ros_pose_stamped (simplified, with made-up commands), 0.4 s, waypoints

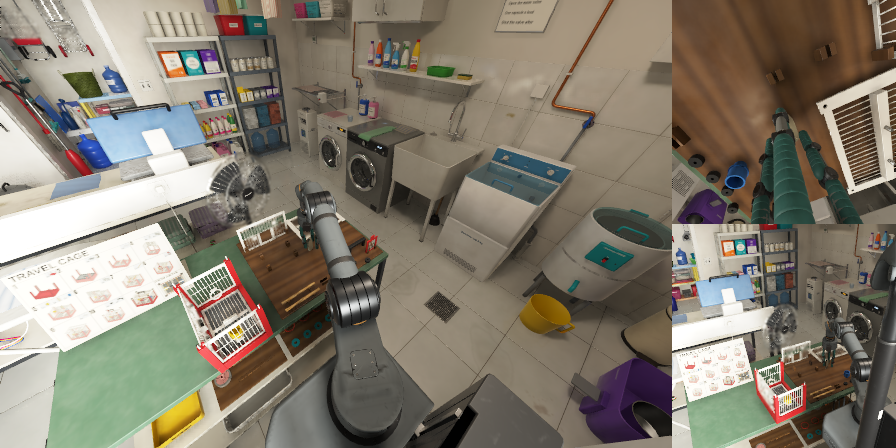R 667 -258 58, 0 0 -100, 95 30 0, 48. Base. Camera 6 117 847, 59 -47 -66, -62 -78 0
pose: {position: {x: 0.6673, y: -0.2576, z: 0.0579}, orientation: {x: -0.592, y: -0.806, z: -0.001, w: 0.002}}
gripper: {position: 0.0482}
base: {forward: 0.0000, left: 0.0000, turn_left: 0.000}

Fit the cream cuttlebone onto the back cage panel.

pose: {position: {x: 0.6668, y: -0.2570, z: 0.0575}, orientation: {x: -0.589, y: -0.808, z: -0.001, w: 0.001}}
gripper: {position: 0.0000}
base: {forward: -0.0001, left: -0.0002, turn_left: 0.000}
